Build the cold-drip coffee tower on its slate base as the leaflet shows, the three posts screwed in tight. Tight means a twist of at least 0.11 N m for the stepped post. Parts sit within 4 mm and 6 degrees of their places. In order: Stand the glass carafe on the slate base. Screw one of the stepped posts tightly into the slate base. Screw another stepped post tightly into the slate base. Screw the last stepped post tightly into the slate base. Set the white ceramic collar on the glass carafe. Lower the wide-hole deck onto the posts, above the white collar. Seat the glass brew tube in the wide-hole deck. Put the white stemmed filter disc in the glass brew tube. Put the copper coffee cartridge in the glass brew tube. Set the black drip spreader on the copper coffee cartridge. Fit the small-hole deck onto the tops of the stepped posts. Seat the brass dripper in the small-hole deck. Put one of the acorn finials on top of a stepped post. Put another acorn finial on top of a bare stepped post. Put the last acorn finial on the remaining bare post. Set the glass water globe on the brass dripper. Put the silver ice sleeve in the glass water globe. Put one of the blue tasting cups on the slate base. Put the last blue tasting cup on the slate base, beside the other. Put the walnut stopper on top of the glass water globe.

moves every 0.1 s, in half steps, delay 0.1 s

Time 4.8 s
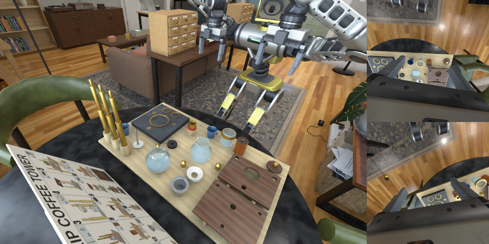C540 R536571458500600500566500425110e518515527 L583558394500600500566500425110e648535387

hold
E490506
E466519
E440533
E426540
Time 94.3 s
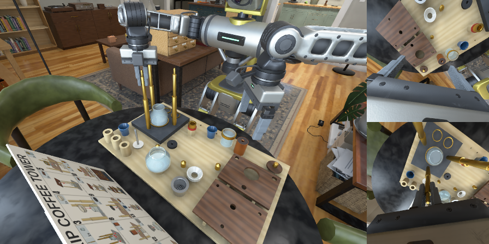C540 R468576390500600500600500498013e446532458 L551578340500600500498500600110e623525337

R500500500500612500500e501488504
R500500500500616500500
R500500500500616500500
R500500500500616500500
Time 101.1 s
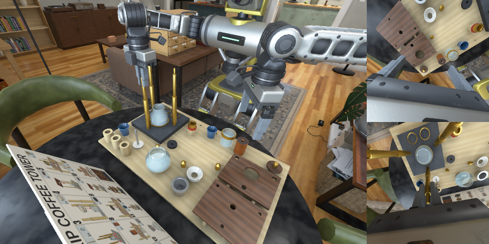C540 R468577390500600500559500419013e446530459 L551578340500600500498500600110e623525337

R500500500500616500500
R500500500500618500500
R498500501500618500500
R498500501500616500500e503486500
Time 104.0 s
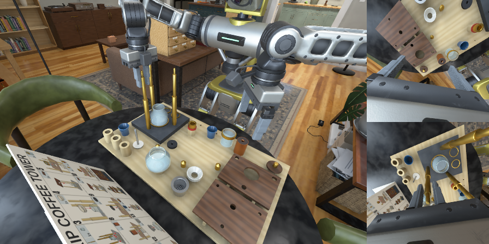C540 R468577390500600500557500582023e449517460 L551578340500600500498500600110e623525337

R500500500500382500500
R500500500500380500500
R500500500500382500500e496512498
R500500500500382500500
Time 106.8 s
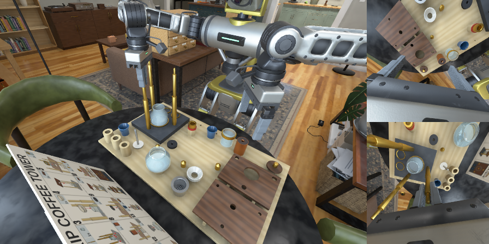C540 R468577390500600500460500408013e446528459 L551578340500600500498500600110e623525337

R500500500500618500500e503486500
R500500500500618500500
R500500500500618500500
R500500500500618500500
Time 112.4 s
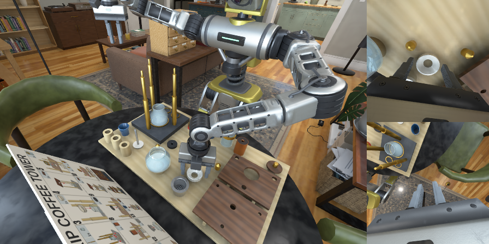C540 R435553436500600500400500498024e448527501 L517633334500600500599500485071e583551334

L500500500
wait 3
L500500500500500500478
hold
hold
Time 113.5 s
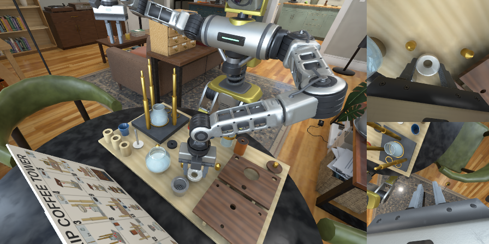C540 R435553436500600500400500498024e448527501 L516630334500600500599500485054e584550334

L491428523500526500500
Re500500500 L483418545499548498500e488452502
L473412568499568498500e475448508
L466412582500580500500
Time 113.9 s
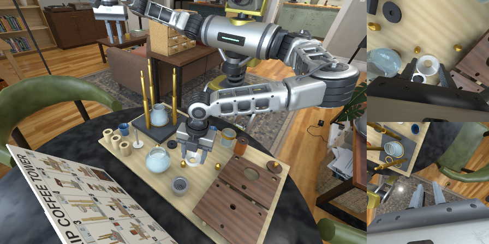C540 R435553436500600500400500498024e448527501 L513613343500600499588500453054e582540334

L462412589502580499500
L458412591502562499500
R500500500 L453412591500530500500
L446424589500506500500
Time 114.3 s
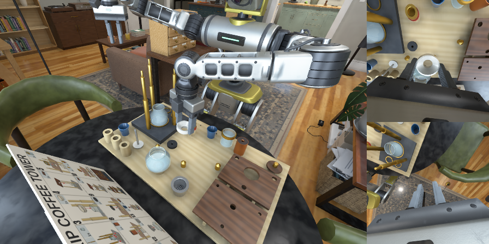C540 R435553436500600500400500498024e448527501 L504594362500600499560500420054e572531339

L437446593500494500500
L437470596500498500500
L442488590500510500500e428490557
L450502580501518502500e440498552
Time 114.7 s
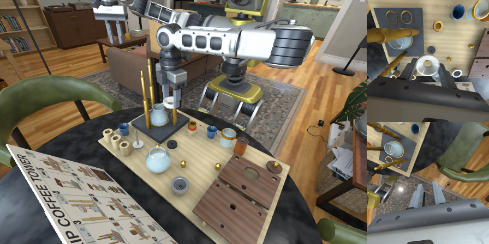C540 R435553436500600500400500498024e448526501 L491586382501600499559499419054e555527351

L456510570501522502500
L463516559501520502500
L469522551500518500500
L474528544500516500500
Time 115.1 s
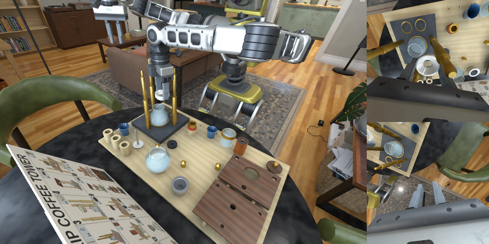C540 R435553436500600500400500498024e448527501 L483590395500600500547499412054e545530360

L478532536500516500500
L482538528501512502500
L485546523501510502500
L490550516500506500500
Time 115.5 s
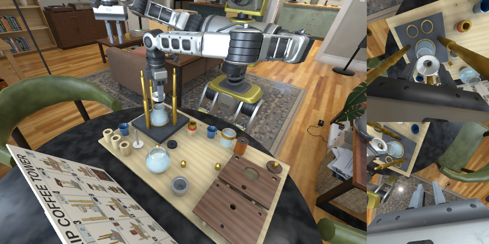C540 R435553436500600500400500498024e448527501 L479598402500600500538500408054e540535366

L496546508
L500532503
L500516500
hold
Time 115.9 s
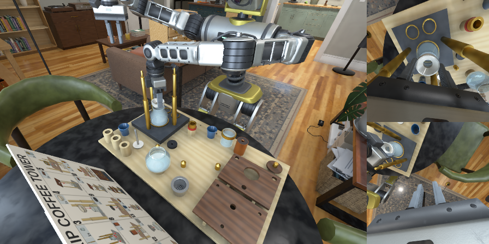C540 R435553436500600500400500498024e448527501 L478605403500600500537500407054e539539367

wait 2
L502500499
L502504499
L500510500
L500514500501502502500
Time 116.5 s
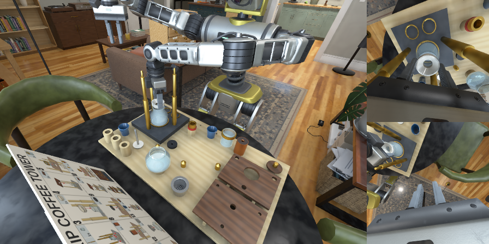C540 R435553436500600500400500498024e448527501 L478606403500600500537500407054e539539367

L500516500
L500516500500500500500
hold
hold
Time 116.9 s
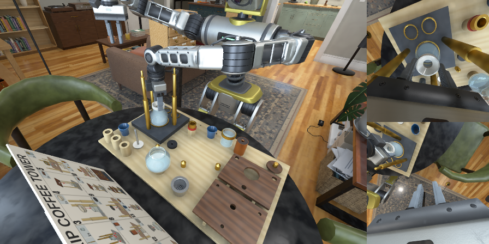C540 R435553436500600500400500498024e448527501 L478609403500600500537500407054e539541367

L500500500
hold
L500500500500500500514
L500500500500500500512
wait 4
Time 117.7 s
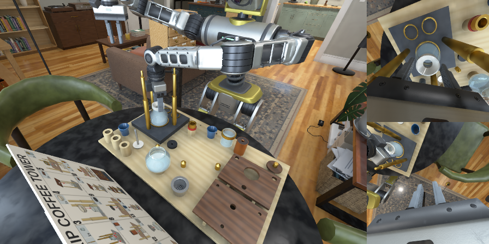C540 R435553436500600500400500498024e448527501 L478609403500600500537500407066e539541367

L500498500
L500482500
L500464500
L500450500
L500442500
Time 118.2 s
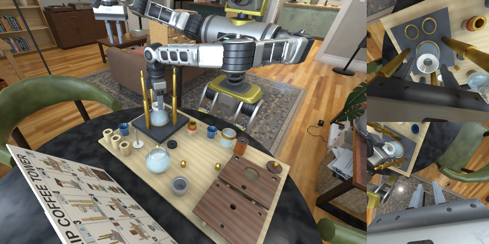C540 R435553436500600500400500498024e448527501 L478604403500600500537500407066e540537367

L500436500
L502434499
L503434497500498500500
L505434493500490500500
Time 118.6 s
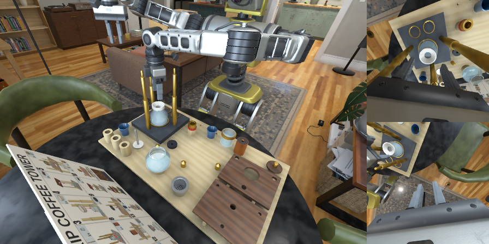C540 R435553436500600500400500498024e448527501 L478590403500600500537500407066e541530366

L519438476502470496500
L536446455502446493500
L558462435505424491500
L572476420507408486478e569476433
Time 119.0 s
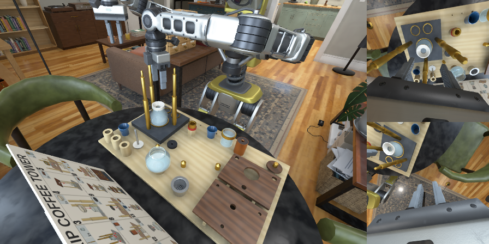C540 R435553436500600500400500498024e448527501 L484578396502600501562500421066e548524359

L584490410512398483500
L593500408513396481500
L598508409516400479500
L600512410519404479500
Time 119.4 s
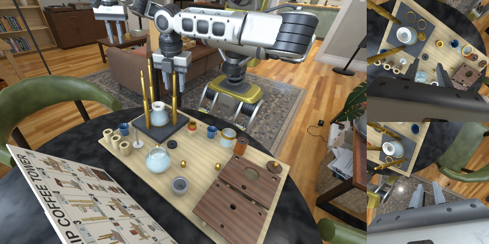C540 R435553436500600500400500498024e448527501 L502576377509599515598494483044e568523343

L601516412523408481500e628518444
L601518415527412483500e635524456
L600520417529416484500e639530471
L599524419530420486500e638536485
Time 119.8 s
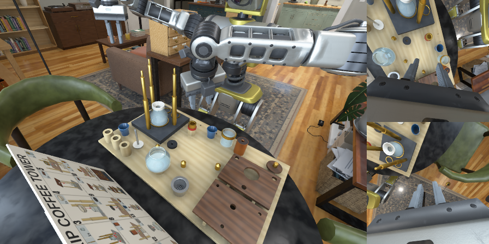C540 R435553436500600500400500498024e448527501 L524579359504593537586478546044e597528333

L599526421532422489500e636540499
L597530423536422491500e632544513
L597534426540422495500e628544527
L597538426540422498500e620538539
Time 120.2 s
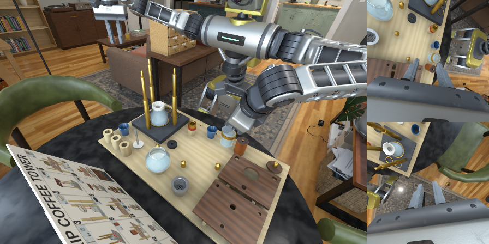C540 R435553436500600500400500498024e448526501 L545585342482581556546456577044e626538336

L598544430543422501500
L594550435547420503500
L591560441550420508500
L587568449553422511500
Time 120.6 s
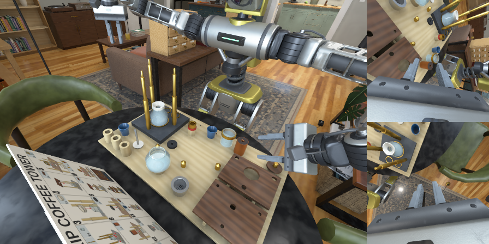C540 R435553436500600500400500498024e448527501 L565595328445560559501430572044e647545346

L578570459551428515500
L565568469548436517500
L555566478544446518500
L548564486541452518500
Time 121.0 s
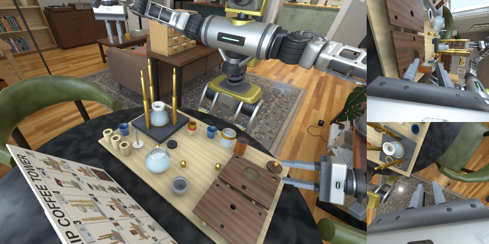C540 R435553436500600500400500498024e448527501 L581610319414532540482408535044e652549350

L538560492537460519500
L530556496531466519500
L517542499523474515500
L504526502515484511500
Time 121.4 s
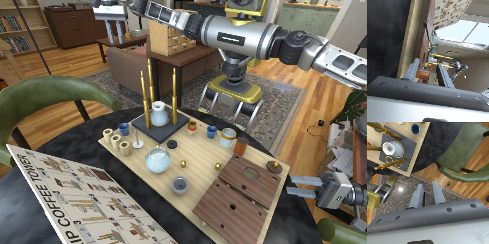C540 R435553436500600500400500498024e448527501 L589622318403512519489401506044e648557349

L497512503507492505500
hold
hold
hold
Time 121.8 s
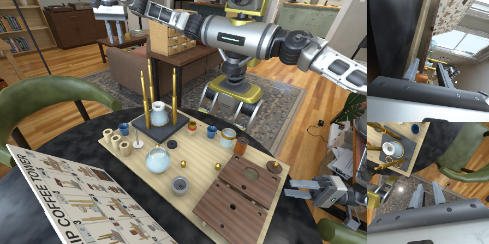C540 R435553436500600500400500498024e448527501 L589625318401508514492400501044e647559348

L481500502
L464502506e490498490
L451502509
L447502508
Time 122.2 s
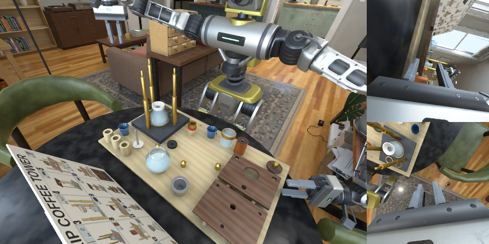C540 R435553436500600500400500498024e448526501 L584625319401508515492400501044e646558347

L454502507
L467500504
L481500502
hold
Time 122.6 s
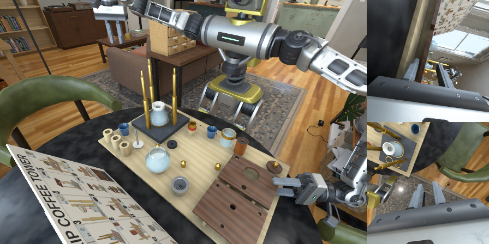C540 R435553436500600500400500498024e448526501 L576625321401508515492400501044e644559346

hold
hold
L500500500500500500460
L500500500500500500460
L500500500500500500465
